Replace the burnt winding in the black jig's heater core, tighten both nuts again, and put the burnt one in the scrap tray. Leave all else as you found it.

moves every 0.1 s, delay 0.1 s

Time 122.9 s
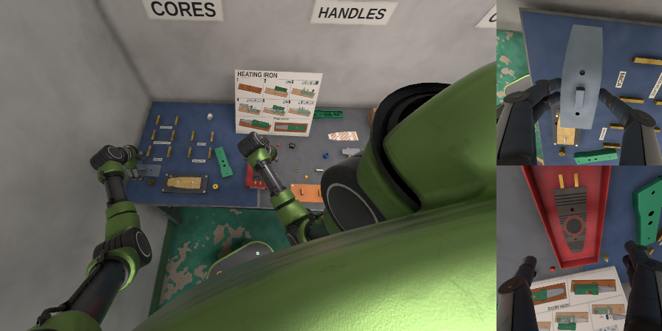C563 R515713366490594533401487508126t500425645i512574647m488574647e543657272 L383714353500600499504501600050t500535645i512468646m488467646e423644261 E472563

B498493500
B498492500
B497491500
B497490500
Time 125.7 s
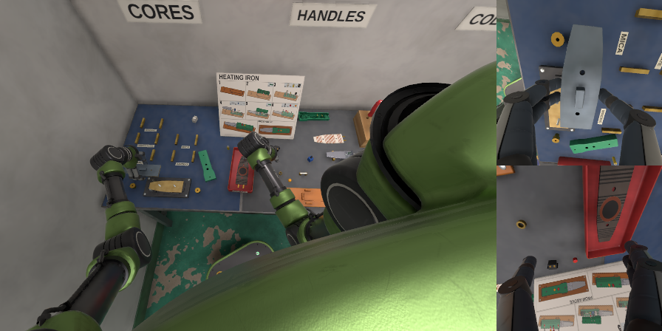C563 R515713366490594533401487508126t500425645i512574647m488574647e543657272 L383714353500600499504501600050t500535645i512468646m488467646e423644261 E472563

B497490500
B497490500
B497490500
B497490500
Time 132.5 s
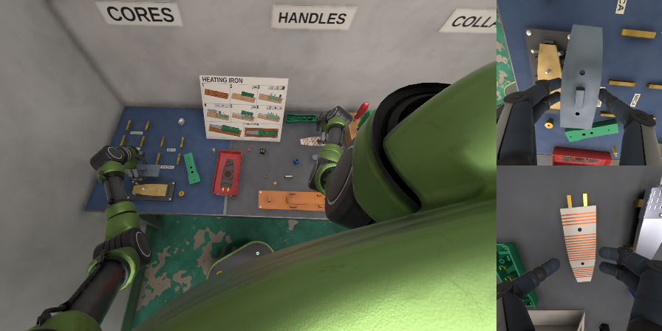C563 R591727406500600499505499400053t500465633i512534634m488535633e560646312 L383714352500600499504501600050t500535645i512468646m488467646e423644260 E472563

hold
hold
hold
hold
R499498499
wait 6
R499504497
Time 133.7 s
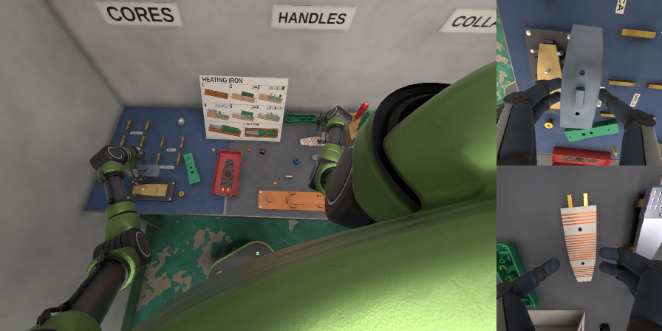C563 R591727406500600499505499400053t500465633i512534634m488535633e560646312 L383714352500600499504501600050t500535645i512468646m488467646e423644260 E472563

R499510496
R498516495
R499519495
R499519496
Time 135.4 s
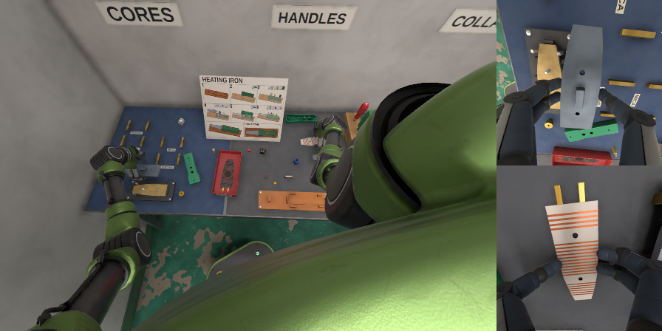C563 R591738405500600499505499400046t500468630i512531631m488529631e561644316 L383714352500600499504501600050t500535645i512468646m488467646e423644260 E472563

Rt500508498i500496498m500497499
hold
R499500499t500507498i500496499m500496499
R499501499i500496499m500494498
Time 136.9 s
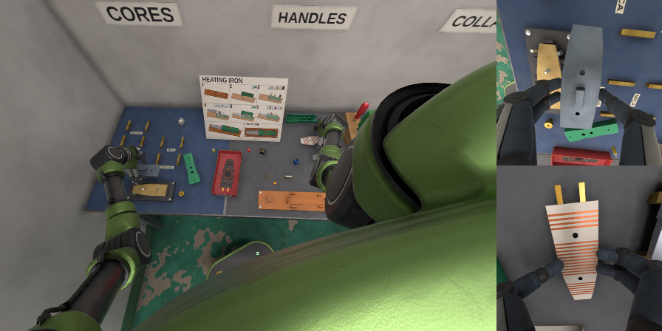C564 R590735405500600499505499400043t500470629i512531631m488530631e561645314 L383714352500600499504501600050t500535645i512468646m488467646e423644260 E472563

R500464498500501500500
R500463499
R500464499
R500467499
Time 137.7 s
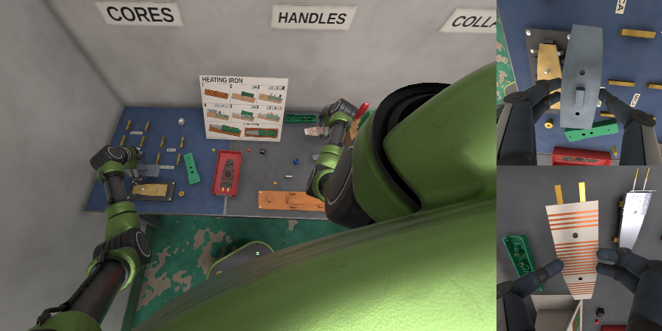C563 R591714405500600499504499400043t500470629i512531631m488530631e558648308 L383714352500600499504501600050t500535645i512468646m488467646e423644260 E472563

hold
hold
R492497494502493499500
R484496488503484499500
R474495479505474498500
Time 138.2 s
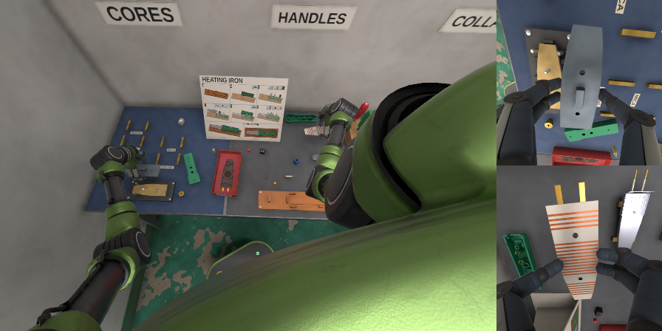C563 R589714404500600500508500400043t500470629i512531631m488530631e558648307 L383714352500600499504501600050t500535645i512468646m488467646e423644260 E472563

R467494474506467497500
R463493471508463495500
R462493470510462494500
R462493470512462493500
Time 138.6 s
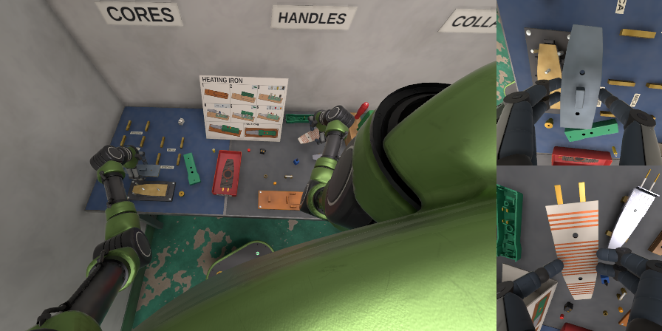C563 R579712396504600508545505411043t500470629i512531631m488530631e553653297 L383714352500600499504501600050t500535645i512468646m488467646e423644260 E472563

R463494471513462492500
R464494472513463491500
R465494472513463491500t500507498m500492497
R464494472512463490500
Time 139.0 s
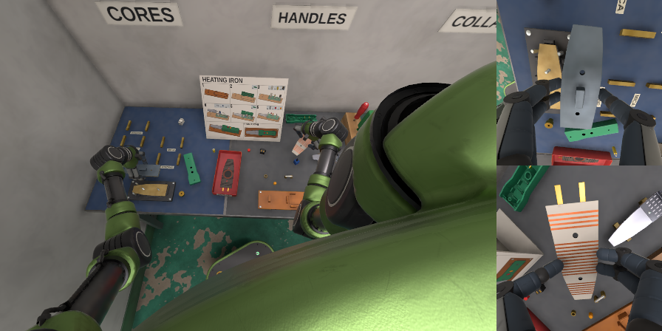C563 R566710387507597525579510440043t500470629i512531631m488530631e547656283 L383714353500600499504501600050t500535645i512468646m488467646e423644260 E472563

R464494472512463489500
R464495473511463488500
R464495474510463488500
R464494477509463487500
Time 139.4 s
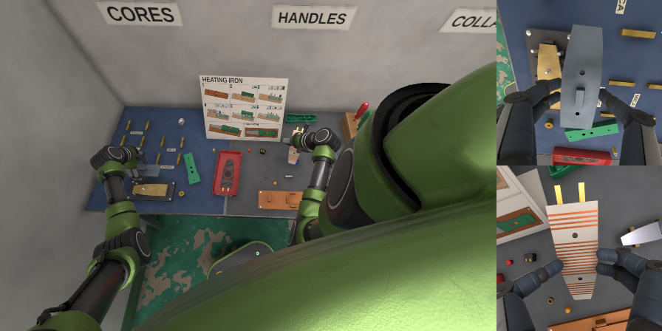C563 R554708378505591540598503480043t500470629i512530631m488529631e543657271 L383714353500600499504501600050t500535645i512468646m488467646e423644261 E472563

R464494480508463486500
R465494483507463485500
R465495485506463485500
R465497486504463485500
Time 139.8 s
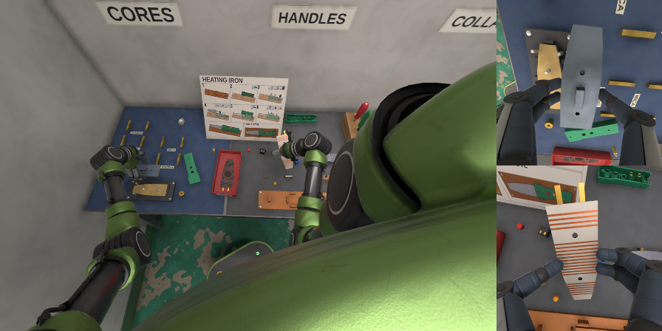C563 R541706372500587550596486523043t500470629i512530631m488529631e541657264 L383714353500600499504501600050t500535645i512468646m488467646e423644261 E472563

R464498486503463485500
R464499486503463485500
R465500487503463485500
R465500487503463484500
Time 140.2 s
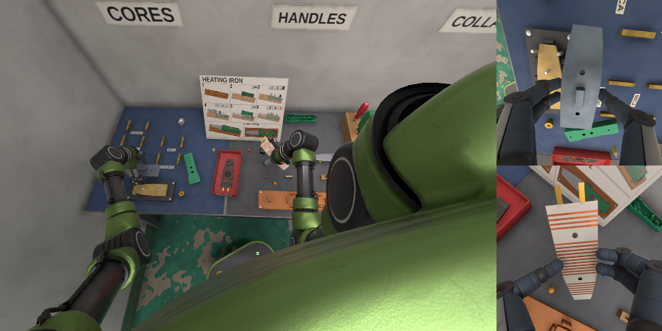C563 R529706368494585553574468560043t500470629i512530631m488529631e542657263 L383714353500600499504501600050t500535645i512468646m488467646e423644261 E472563

R465500487503463484500
R465500486503463484500
R465500486503463484500
R465500487504463485500
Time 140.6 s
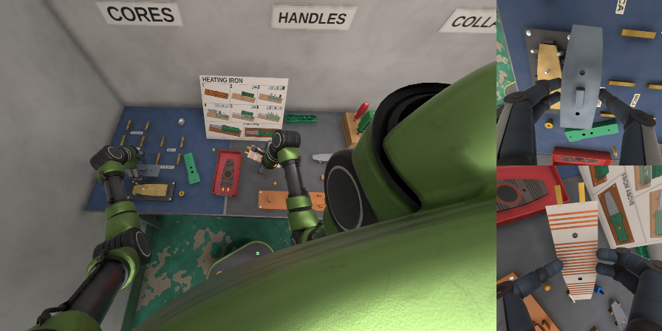C563 R517706364487585552534455583043t500470629i512530631m488529631e544657264 L383714353500600499504501600050t500535645i512468646m488467646e423644261 E472563

R465501487505463485500
R465501487505463485500
R466501487506463485500
R466500487506463486500
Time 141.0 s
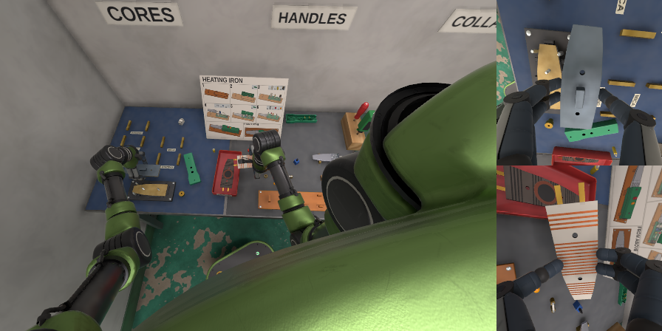C563 R504707360480585549487448585043t500470629i512530631m488529631e545657266 L383714353500600499504501600050t500535645i512468646m488467646e423644261 E472563

R466500487507463486500
R465500487507463486500
R465501487508463486500
R465500487508463486500
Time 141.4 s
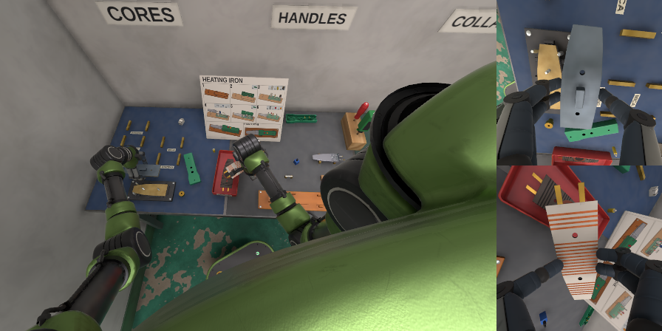C563 R492707356474585546445448565043t500470629i512530631m488529631e545657269 L383714353500600499504501600050t500535645i512468646m488467646e423644261 E472563

R465500487507463486500
R465500487506463486500
R465500487505463486500
R465500487505463485500
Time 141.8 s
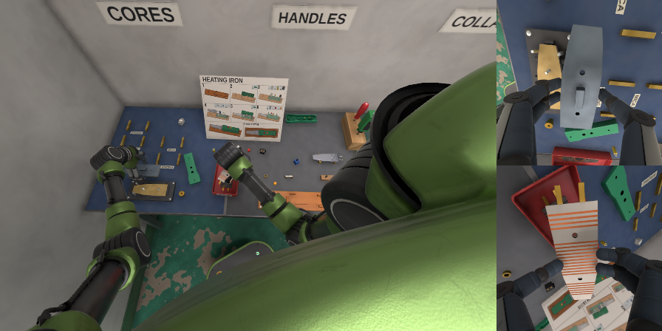C563 R480708351469586540415456530043t500470629i512530631m488529631e543657272 L383714353500600499504501600050t500535645i512468646m488467646e423644261 E472563

R465501487504463485500
R465501488504463485500
R465501488503463485500
R465501488502463485500
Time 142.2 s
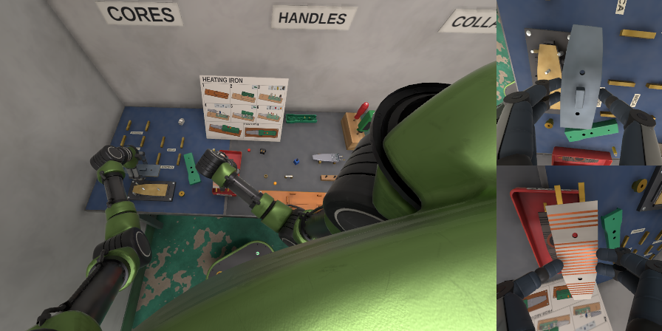C563 R468708347470590531405472488043t500470629i512530631m488529631e538657275 L383715353500600499504501600050t500535645i512468646m488467646e423644261 E472563

R465501487501463485500
R465501487500462485500
R465501488500462486500
R465501488500462486500
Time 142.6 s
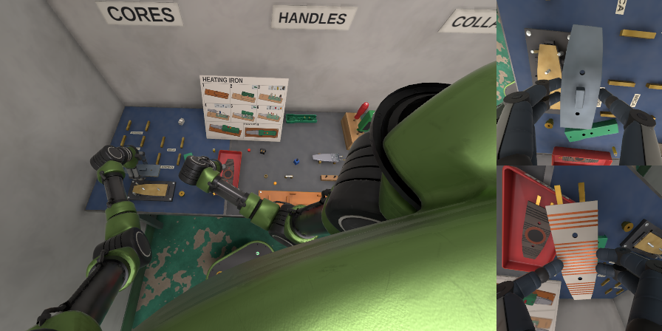C563 R456709343475595519416489447043t500470629i512530631m488529631e531656279 L383715353500600499504501600050t500535645i512468646m488467646e423644261 E472563

R465502488499462487500
R465501488498462487500
R465501488497462488500
R464501487497462488500
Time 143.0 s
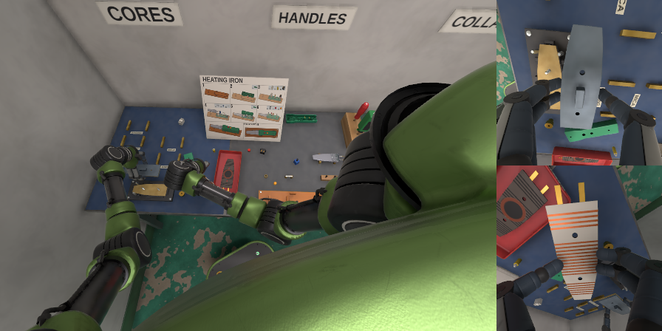C563 R444710339485598509447499415043t500470629i512530631m488529631e522654282 L383715353500600499504501600050t500535645i512468646m488467646e423644261 E472563

R465502488496463488500
R470501489497467490500
R476500491497474492500
R486500494498484496500
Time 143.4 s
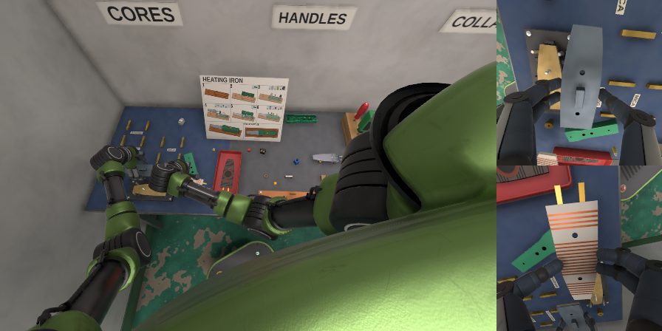C563 R433711335497600500486500401043t500470629i512530631m488529631e513651284 L383715353500600499504501600050t500535645i512468646m488467646e424644261 E472563

hold
hold
hold
R501498500500500500500
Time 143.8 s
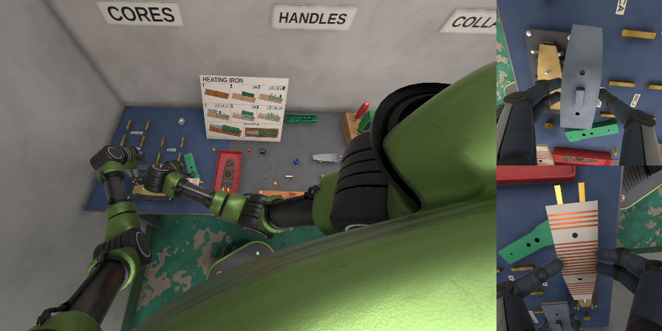C563 R430711334500600499496499400043t500470629i512530631m488529631e510650285 L383715353500600499504501600050t500535645i512468646m488467646e424644260 E472563

hold
R501499499
hold
B500502500
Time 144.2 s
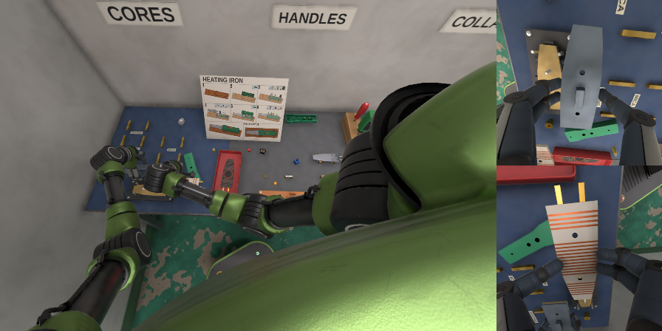C563 R430711334500600499496499400043t500470629i512530631m488529631e510650285 L383715353500600499504501600050t500535645i512468646m488467646e424644261 E472563

B501503500
B501504500
B502505500
R501499500 B502507500
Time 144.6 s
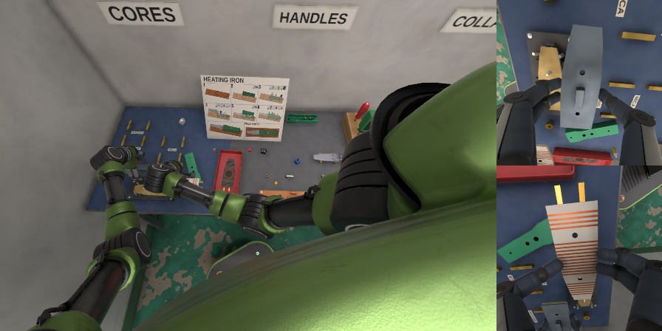C563 R430711334500600499496499400043t500470629i512530631m488529631e510650285 L383715353500600499504501600050t500535645i512468646m488467646e424644261 E472563

B502508500
B502508500
B503509500
B503510500
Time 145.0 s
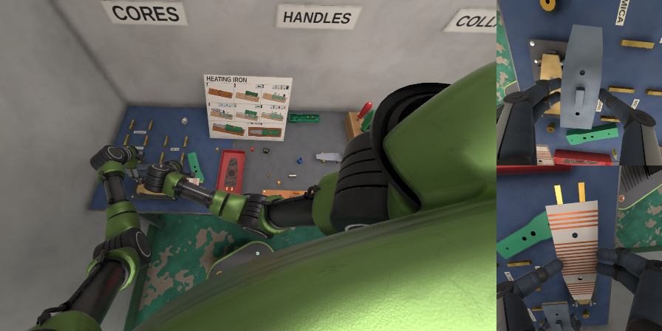C563 R430711334500600499496499400043t500470629i512530631m488529631e510650285 L383715353500600499504501600050t500535645i512468646m488467646e424644261 E472563

B503510500
B503510500
B503510500
B502510500
